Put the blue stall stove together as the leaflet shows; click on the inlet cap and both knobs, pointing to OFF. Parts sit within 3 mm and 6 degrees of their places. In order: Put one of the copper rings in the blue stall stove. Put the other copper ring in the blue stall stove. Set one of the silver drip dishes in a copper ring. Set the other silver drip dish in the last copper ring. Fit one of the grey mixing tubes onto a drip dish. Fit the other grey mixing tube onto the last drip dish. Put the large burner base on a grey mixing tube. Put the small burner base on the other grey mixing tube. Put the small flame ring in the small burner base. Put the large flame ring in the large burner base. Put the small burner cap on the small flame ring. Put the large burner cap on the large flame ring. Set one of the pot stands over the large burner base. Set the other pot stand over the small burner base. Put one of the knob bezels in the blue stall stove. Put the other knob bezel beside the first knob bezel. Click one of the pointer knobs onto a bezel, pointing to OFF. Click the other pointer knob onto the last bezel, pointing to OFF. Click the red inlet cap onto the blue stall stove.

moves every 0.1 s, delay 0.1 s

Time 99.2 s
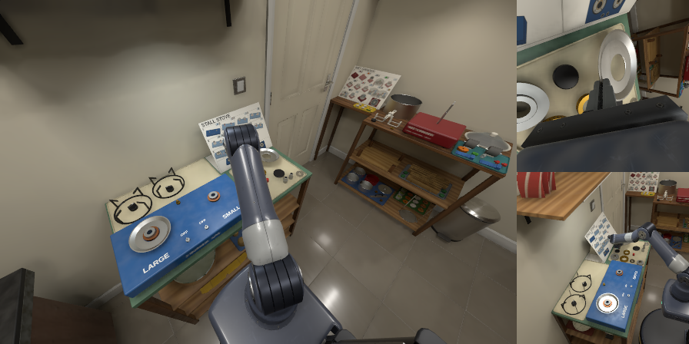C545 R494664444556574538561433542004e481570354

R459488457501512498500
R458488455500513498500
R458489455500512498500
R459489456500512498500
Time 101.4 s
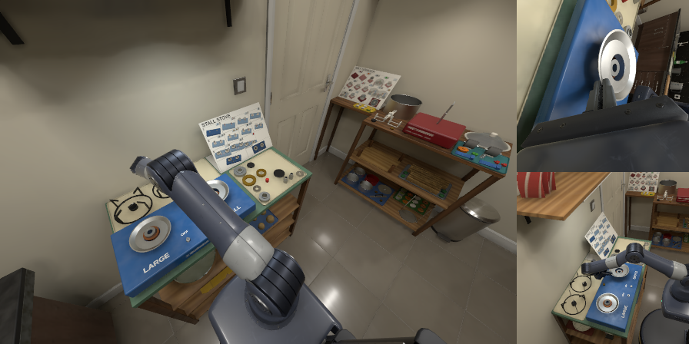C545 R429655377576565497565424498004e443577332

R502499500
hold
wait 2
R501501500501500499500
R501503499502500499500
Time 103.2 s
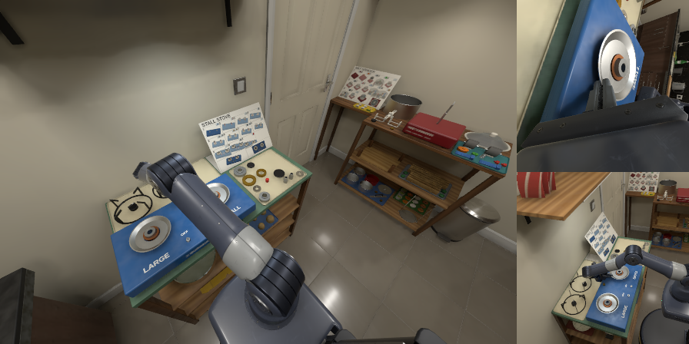C545 R429661376577564499564423497004e441581332

R501503500
hold
hold
R501499500
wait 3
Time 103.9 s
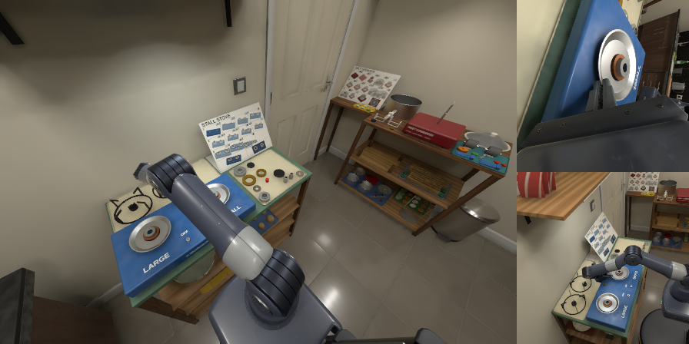C545 R429662377577564499563423497004e441581332

R501500500500500500510
R501500500500500500505
R499500500
R496499499
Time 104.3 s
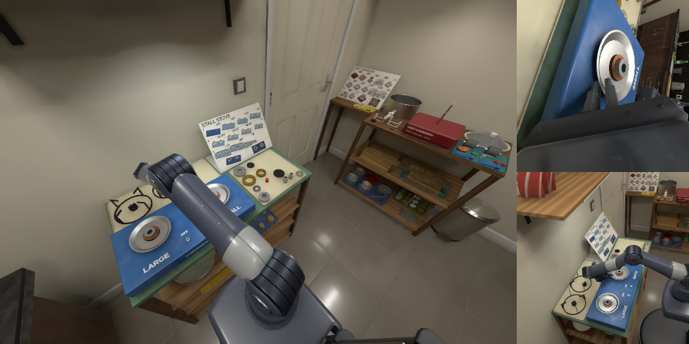C544 R429662377578563499563422497008e441581332

R493495499
R492493500
R493493500
hold
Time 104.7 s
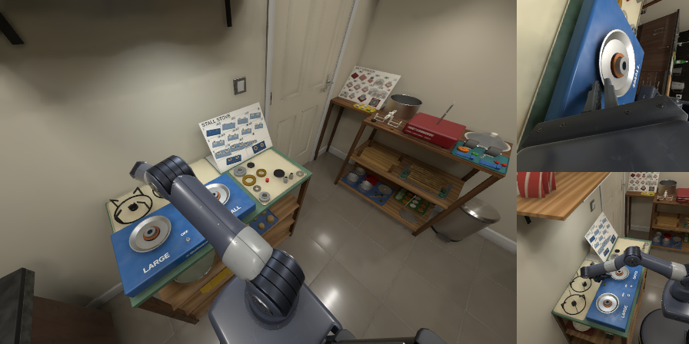C545 R425659377577563499563423497009e440583332

hold
hold
R503490501501501500526
R508481502502502501500
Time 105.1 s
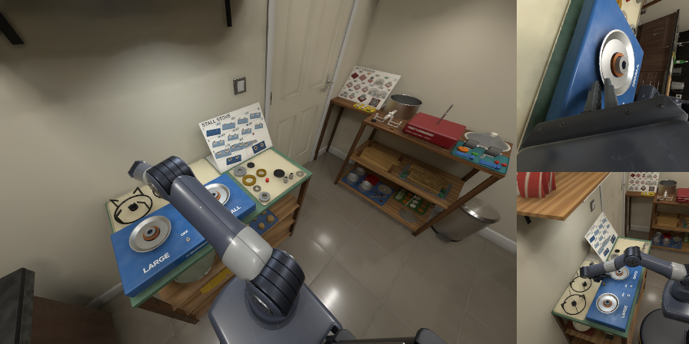C545 R425658377577563499563423496011e440582332

R522477507504504505500
R537479513507507508500
R549487518510509509500
R553496519511510509500
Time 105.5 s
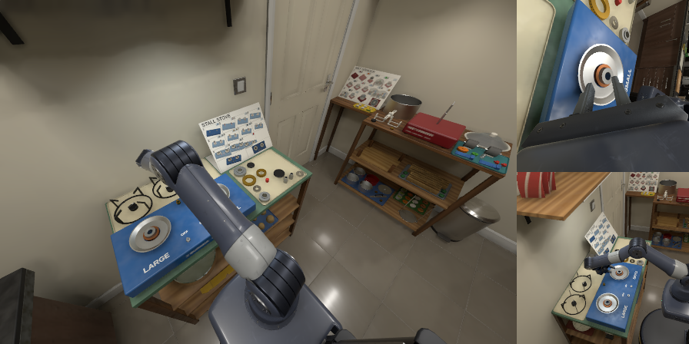C545 R439650382571571499569430482035e452566332

R555500520512510509500
R555501520513509509500
R555503520513508508500
R555504521513508508500
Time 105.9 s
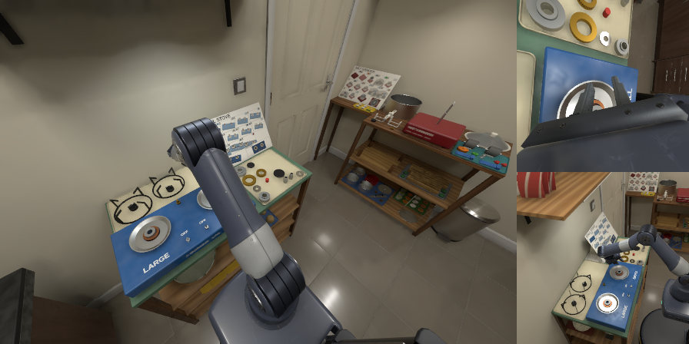C545 R463651391561579503574445460035e468554334

R554507521514508507500
R555509521514507506500
R556510521514507505500
R556509522514507504500
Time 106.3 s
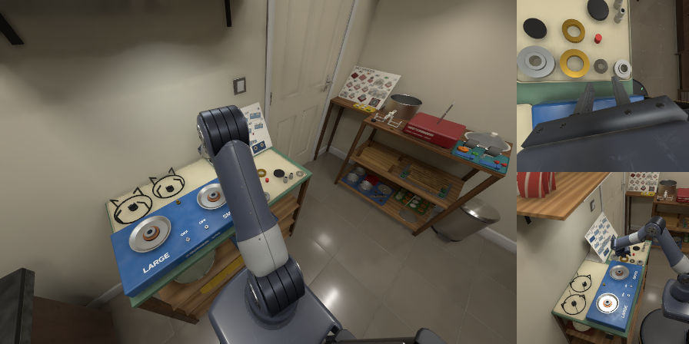C545 R487655400554583513573463442035e482548335

R555509522514506503500
R555509522514505503500
R556509522515505502500
R556509522515505501500
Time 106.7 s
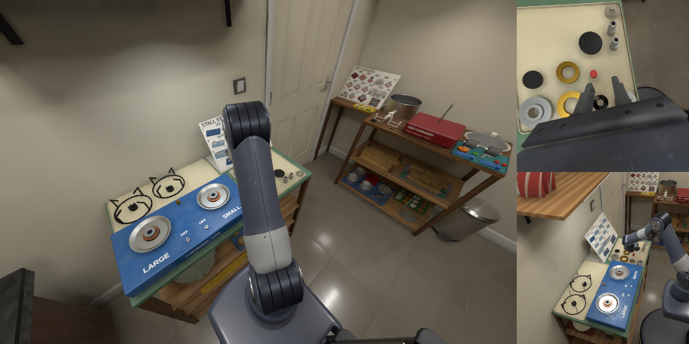C545 R511659410551582526568479430035e493548339

R556509521514504500500
R555509521513504499500
R550510519512504499500
R544512518511503498500
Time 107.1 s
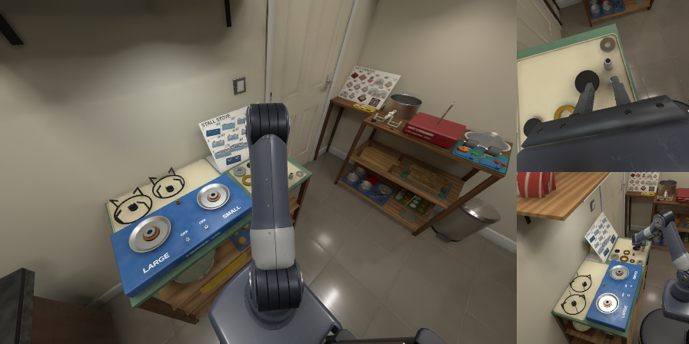C545 R534664418553576538563494423035e504552345

R534510513509502498500
R522507509506501498500
R510503505
hold
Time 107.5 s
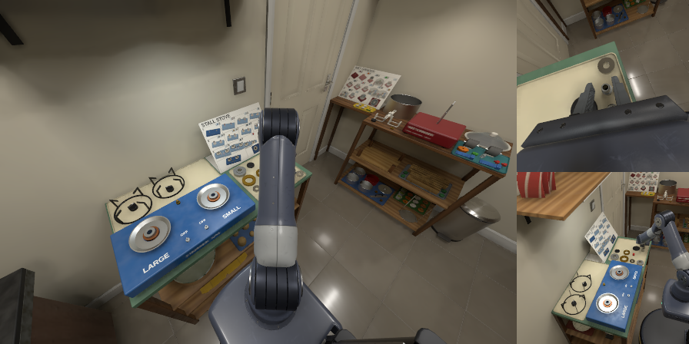C545 R544667423556571543562500421035e510556349

hold
hold
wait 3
R499500498
hold
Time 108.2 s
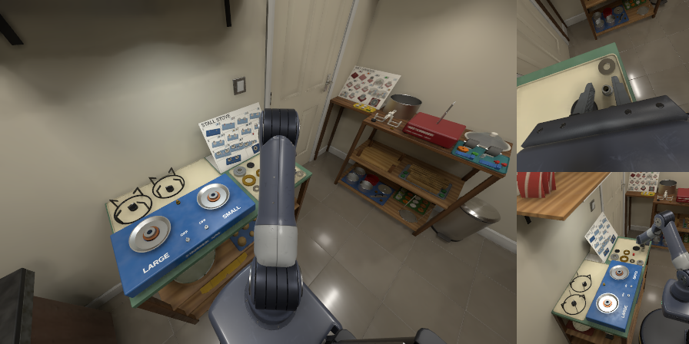C545 R544668422556571543562499421035e509556349

R500499499
hold
R500500500
R500506499
R501512499
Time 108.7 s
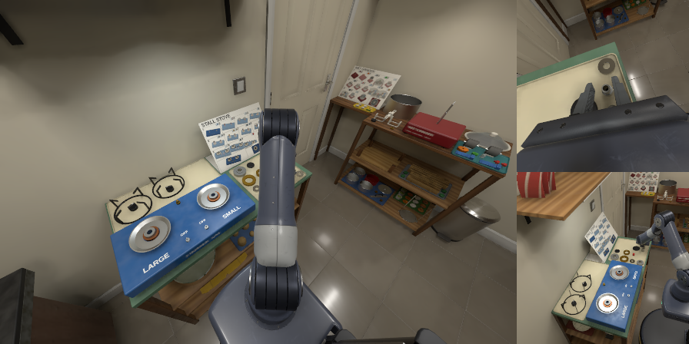C545 R544669422556571543562499421035e509557349

R501517499
R500518499
R500517499
R500513500
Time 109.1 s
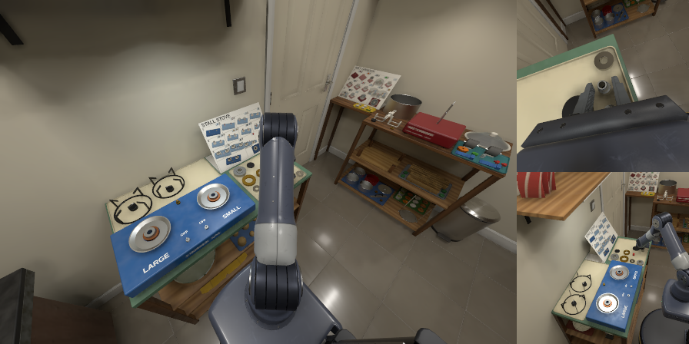C545 R544676422556571543562499421035e510562353

R500507499
hold
hold
R500499500500500500477
hold
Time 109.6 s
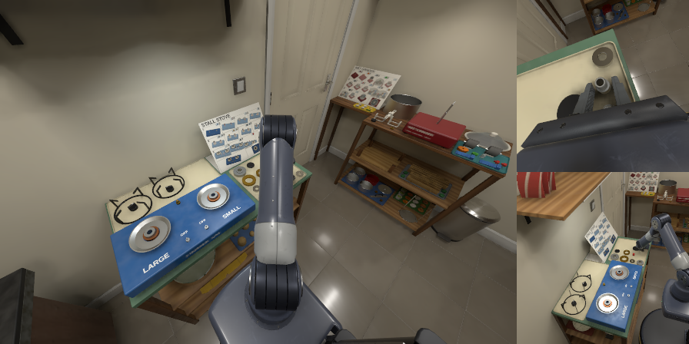C545 R544678422556571543562499421035e510563354

hold
R500500499
hold
hold
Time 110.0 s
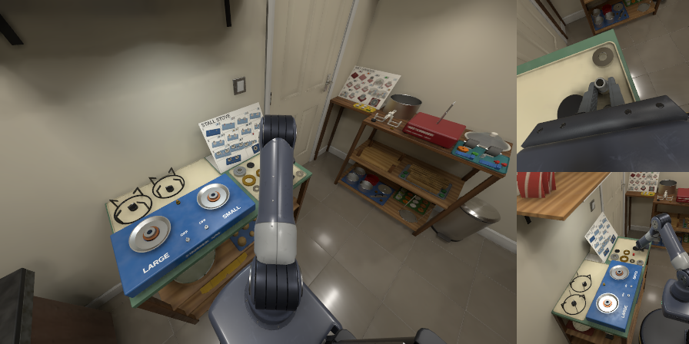C545 R544678422556571543562499421022e510563354

R500494498
R499485498499500501500
R495473495498500503500
R489464490496500506500
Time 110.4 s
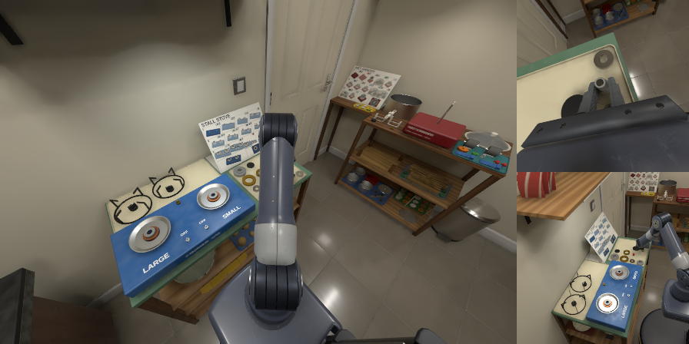C545 R543672421554573542562499421022e510558350

R483466486493500509500
R479478482491500511500
R471489476488500514500
R462494469485500519500
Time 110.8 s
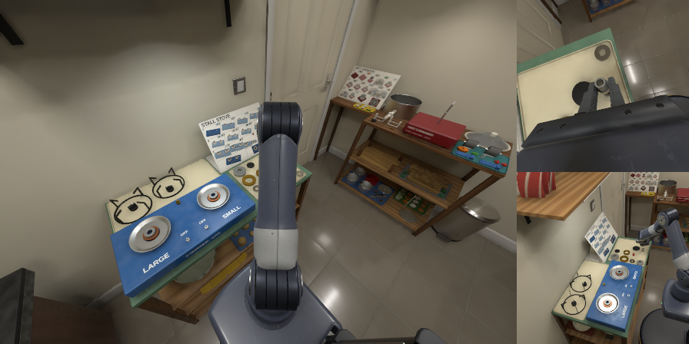C545 R534662414542585532562499421022e508547340

R454495463482500523500
R449494459480500526500
R446493457479500527500
R445492456478500528500
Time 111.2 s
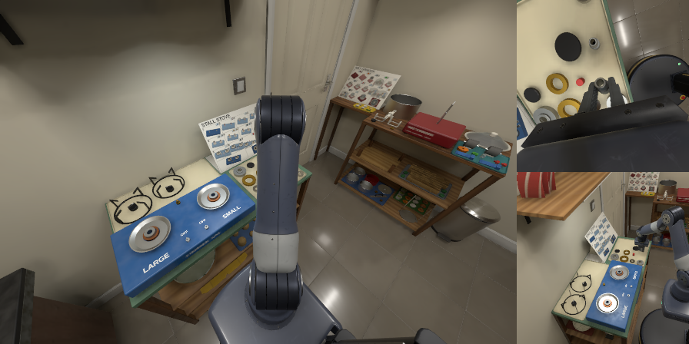C545 R513659397509599506561499421022e507542332

R444491456478500528500
R445490456478500528500
R447492457479500527500
R449498459479500527500
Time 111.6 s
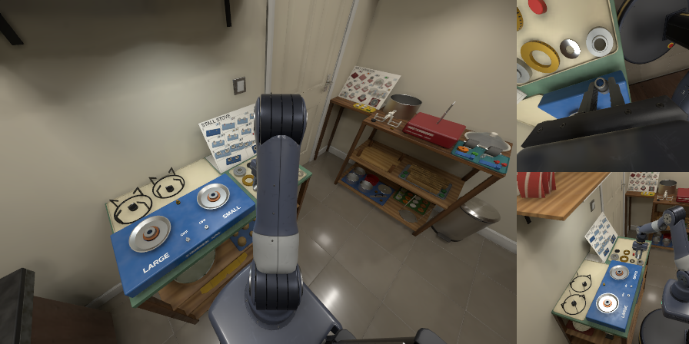C545 R490655379469592476561500421022e507542332

R455504463481500524500
R465509470485500519500
R476512480490500513500
R488513489494500507500
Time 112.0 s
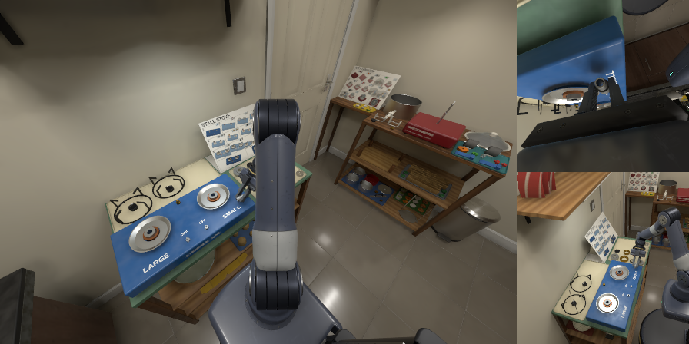C545 R474659366446572457562500421022e506548340

R497511496
hold
hold
hold
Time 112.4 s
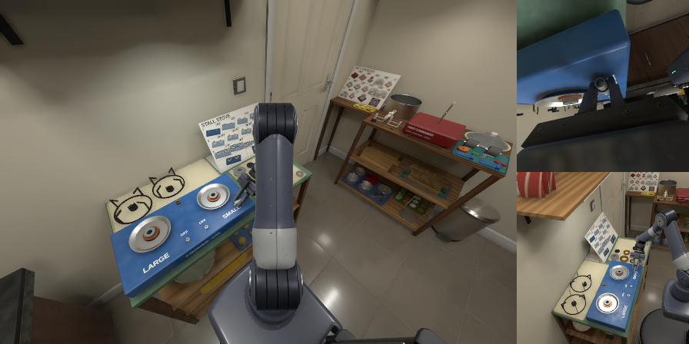C545 R473662365444570456562499421022e506550343

R500500499500500500510
R500500499500500500509
hold
hold
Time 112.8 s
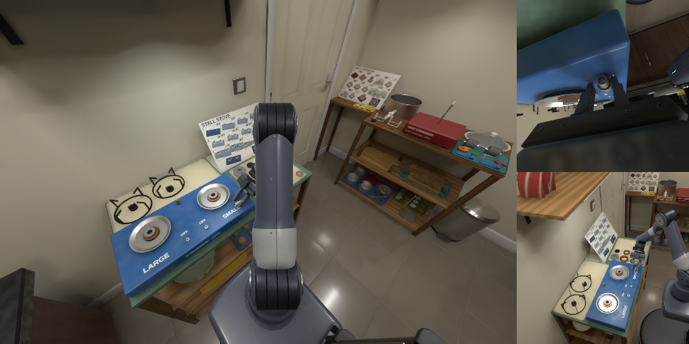C545 R473662365444570456562499421031e506550343

R500500500502500498500
R500500500505500494500
R500500499509500488500
R500501499515500480500
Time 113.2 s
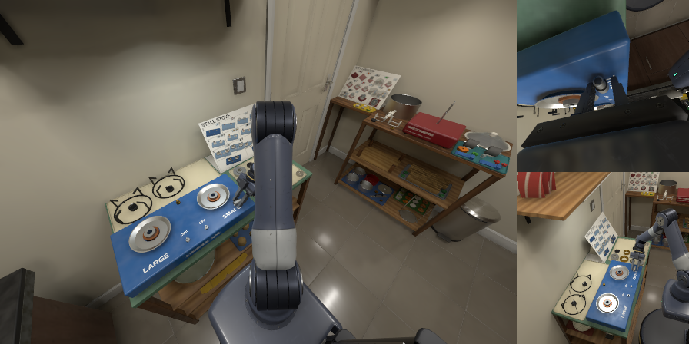C545 R473662365451578461561499421031e504547339

R500501499520500474500
R500500499523500471500
R501500499523500471500
R501499500522500472500
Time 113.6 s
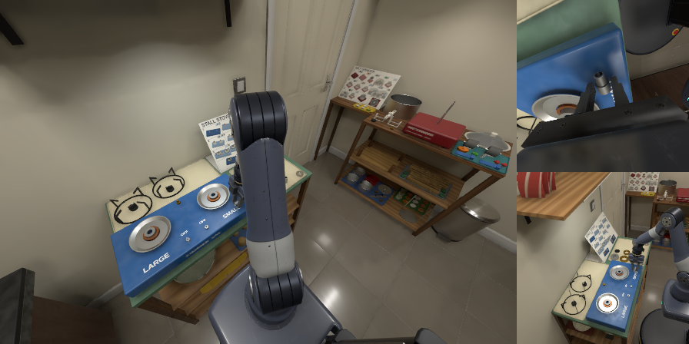C544 R473663365489599490561499421031e494537322

R501499500522500472500
R501500500522500472500
R501499501523500472500
R501499502522500472500
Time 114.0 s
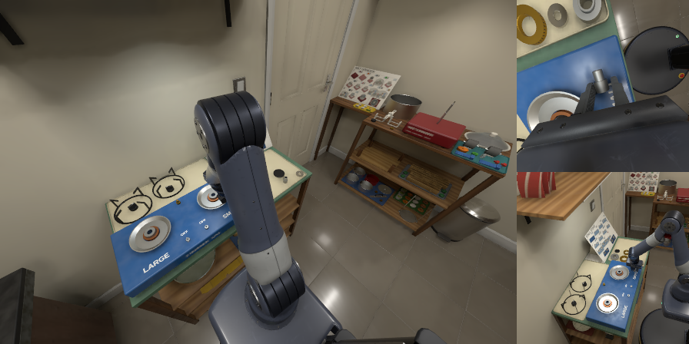C544 R473662365531592523562499421031e482536315

R501499502520500475500
R500499502517500481500
R501499501511500488500
R501499500505500494500
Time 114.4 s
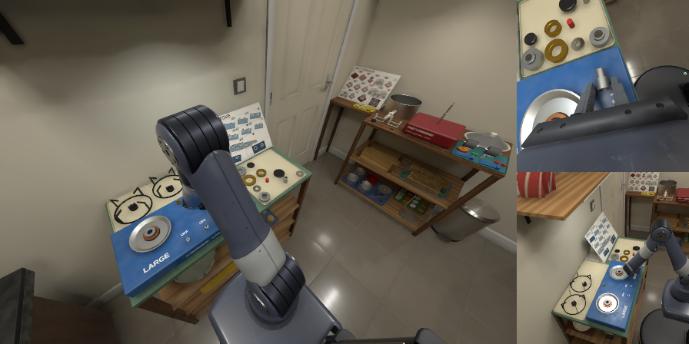C544 R473662366555572543562500422031e468543317

hold
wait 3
R501500500
R502500500
hold
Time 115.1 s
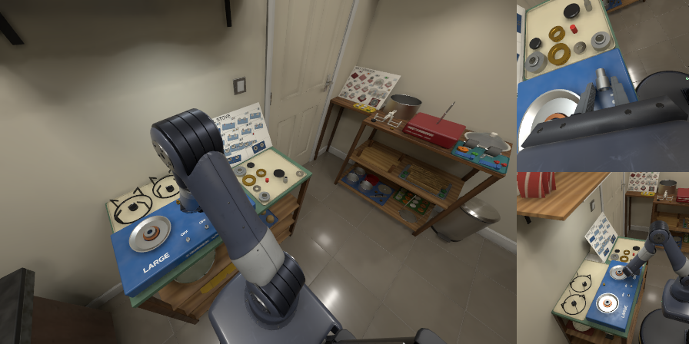C544 R473662366556570544562500422031e467543317

hold
R501500500500500500480
hold
hold
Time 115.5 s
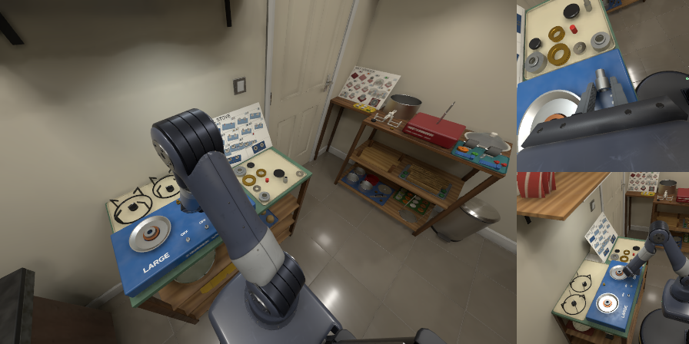C544 R474662366556570544562500422023e467543317

hold
hold
R500494500499500501500
R499485500497500503500
R495479502493501509500
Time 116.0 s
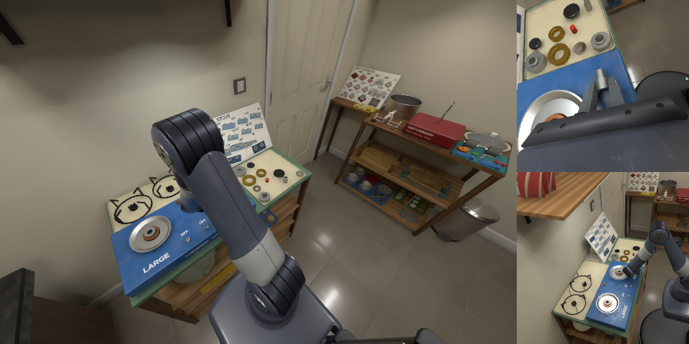C544 R473660366555571543562499422022e470541315

R489478505488501516500
R484482506483500521500
R480487507480500525500
R479491507480500526500
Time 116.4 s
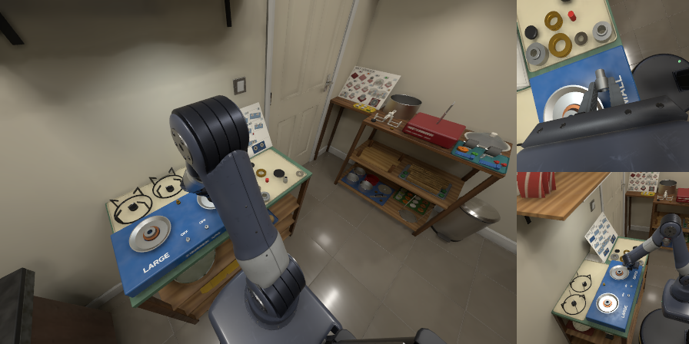C544 R468652368535590526561499421022e484534311

R479491507480500527500
R478492507479500527500
R478492507479500527500
R478493507479500527500
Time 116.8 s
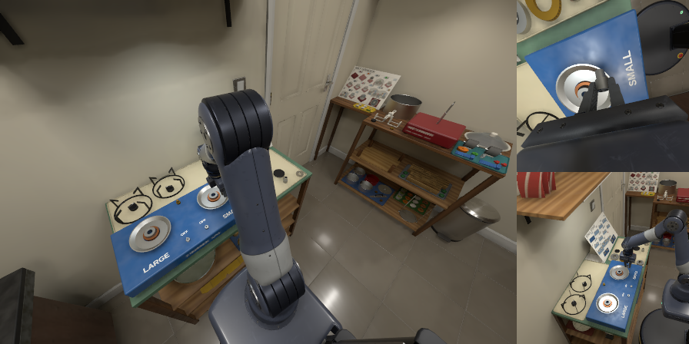C544 R458649371496600496561499421022e490535317

R478494507479500527500
R480498506480500526500
R482504506482500525500
R485509505485500520500
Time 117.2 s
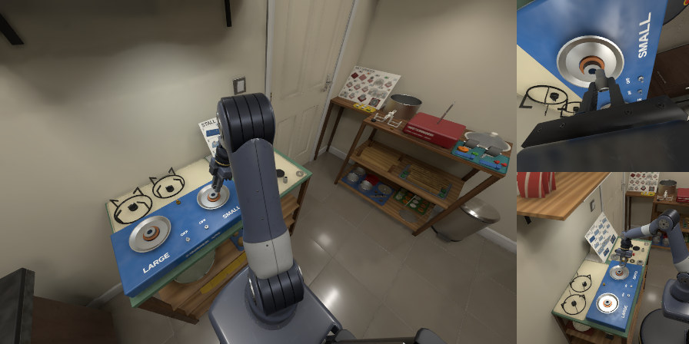C545 R449647374459585468561500421022e492544333

R490510503489500514500
R495507501493500508500
hold
hold
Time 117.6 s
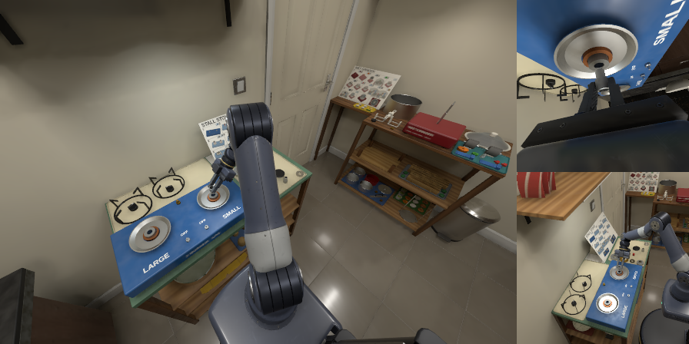C545 R445650376444571457561500421022e492550341

hold
hold
R500499499
R499499498
hold
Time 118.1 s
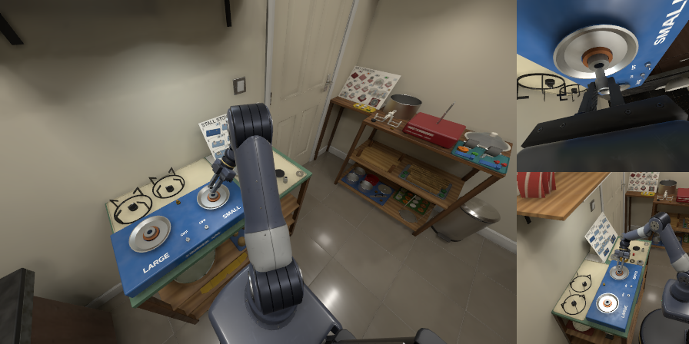C545 R444650376444571457561499421022e492550341

hold
hold
R501501500
R501503500
R501504499
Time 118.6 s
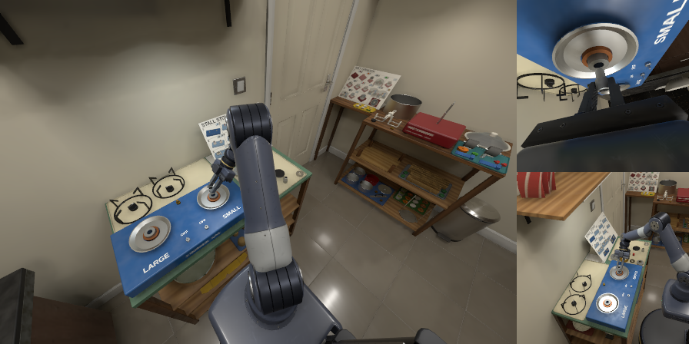C545 R444651376444571457561499421022e492550341

R501504499
R501505499
R501505500
R501504500
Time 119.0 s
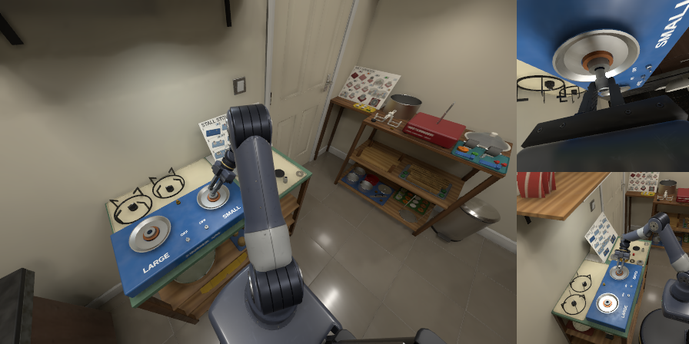C545 R445653375444571457561499421022e492552342

R501504500
R501505499
R500505500
R500505500
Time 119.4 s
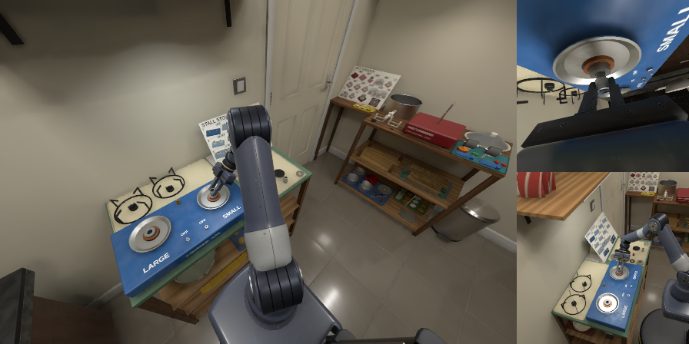C545 R445655375444571457561499421022e491553344

R501504499
R501504499
R501504500
R500503500
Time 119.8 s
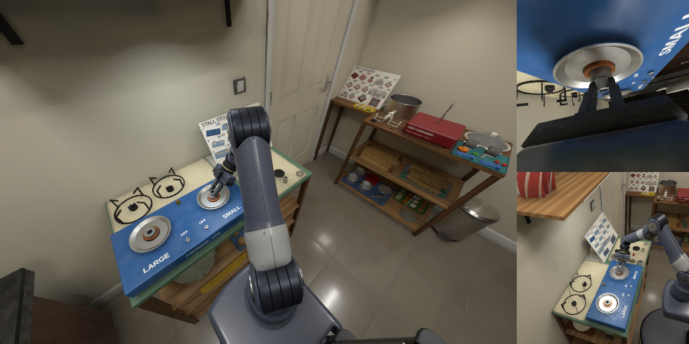C545 R445657375444571457561499421022e491554345

hold
R500501500501500500500
hold
R500500500500500500500
hold
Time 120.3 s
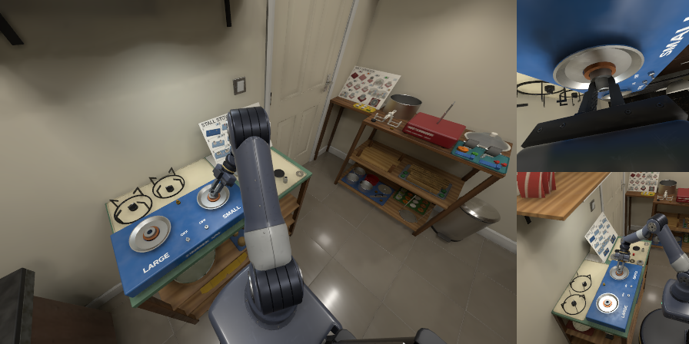C545 R444657375444571456561499421022e491554345

hold
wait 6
R500500500500500500512
hold
R501499499
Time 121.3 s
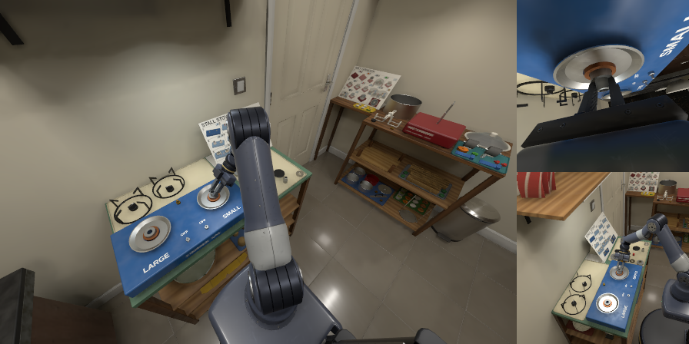C545 R444658376444571456561499421031e491554345

hold
R501496499
R501488499501500500500
R503480500502500499500
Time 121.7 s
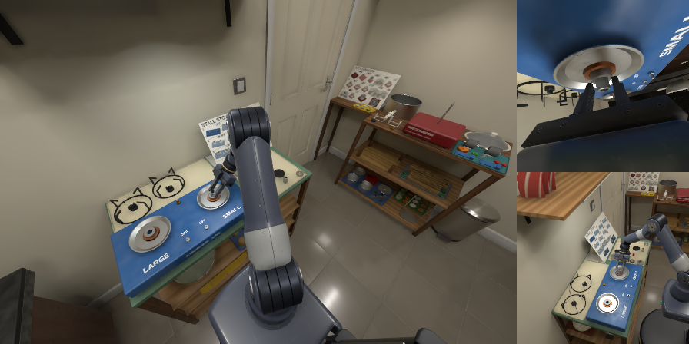C545 R445656375444571456561499421034e492552343

R510479504503501496500
R521486510506503492500
R538499517511504485500
R552509523515505478500
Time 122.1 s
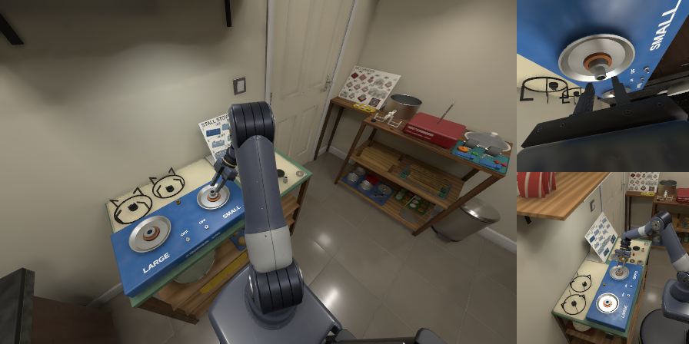C545 R452650379450579464559500419034e495546337

R560515526517506475500
R565517528518507473500
R565517528516507472500
R565515529516507472500
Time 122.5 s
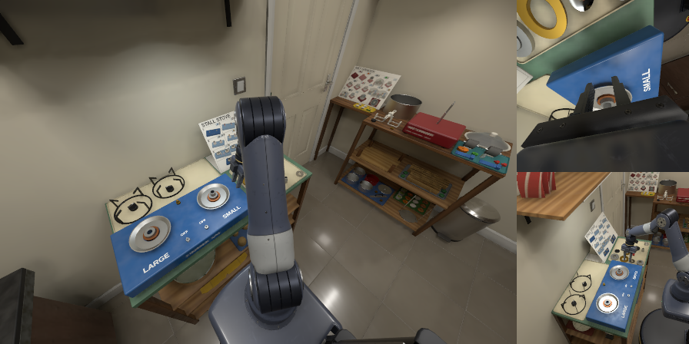C545 R478656390482598489551500414034e499543334

R566515528516507471500
R567514528515507470500
R566513528514507470500
R566512527514507469500
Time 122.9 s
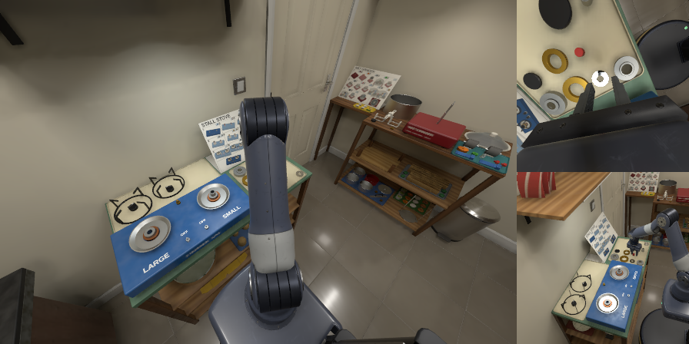C545 R506662403524597510542499409034e500546338

R563511526513507470500
R556509523511506473500
R541506517508504480500
R525503510505503487500
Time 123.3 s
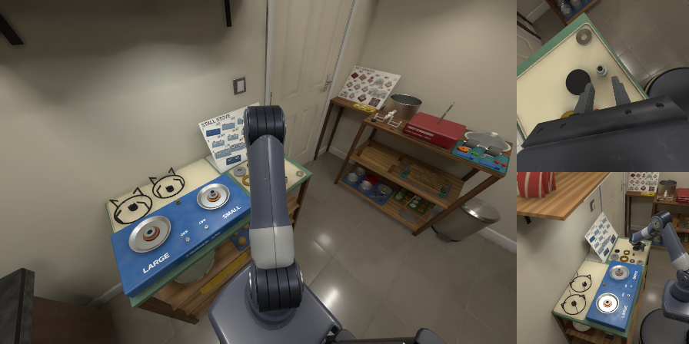C545 R531667413560577521533499406034e501556349

R512501504502501493500
hold
hold
R500506498
